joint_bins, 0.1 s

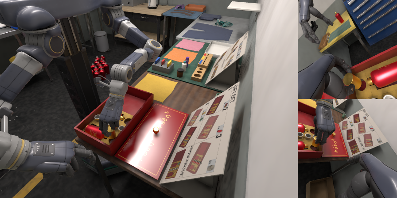R joints 82 69 -56 73 93 -98 -62, 425 -479 202, 0 0 -100, 65 76 1, 96, tips 15 -12 123, 23 106 124, 6 106 125, -10 40 66, -21 39 60. L joints -14 66 -77 72 61 -51 3, 382 -273 110, 2 -10 -99, -17 98 -10, 27, tips 15 -25 124, 23 -67 125, 6 -68 125, -10 -43 56, -22 -41 51. Torso joints 579. Base. Camera 715 -550 631, -35 66 -66, 88 47 0

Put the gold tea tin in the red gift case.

128 128 128 128 128 128 128 255 128 128 128 128 128 128 128 128 128 128 128 128 128 128 128 128 125 127 127 126 130 127 34 128 128 128 128 128 128 128 128 128 128 128 128 128 128 128 128 128 128 128
